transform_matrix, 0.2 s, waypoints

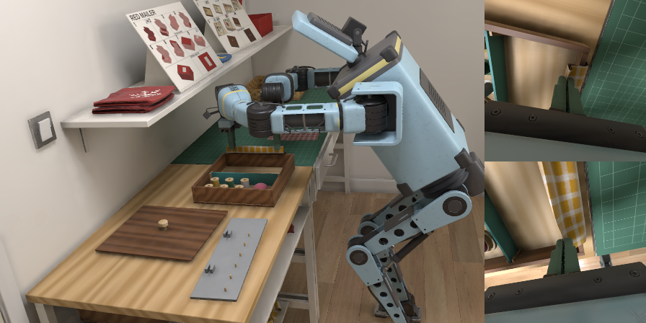R 435 73 108, 0 0 -100, 0 -100 0, 2. L 615 75 108, 1 -1 -100, -1 -100 1, 2. Base. Camera -48 1731 749, 33 -87 -37, -94 -31 -11
right matrix: 1.000 -0.001 0.003 0.435 -0.001 -1.000 0.003 0.073 0.003 -0.003 -1.000 0.108; gripper: 0.002
left matrix: 1.000 -0.008 0.005 0.615 -0.008 -1.000 -0.007 0.075 0.005 0.007 -1.000 0.108; gripper: 0.002
base: 0.000 0.000 0.000

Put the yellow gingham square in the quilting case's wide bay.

right matrix: 1.000 0.002 0.005 0.435 0.002 -1.000 0.005 0.072 0.005 -0.005 -1.000 0.108; gripper: 0.000
left matrix: 1.000 -0.005 0.002 0.615 -0.005 -1.000 -0.003 0.074 0.002 0.003 -1.000 0.108; gripper: 0.000
base: 0.000 0.029 0.000
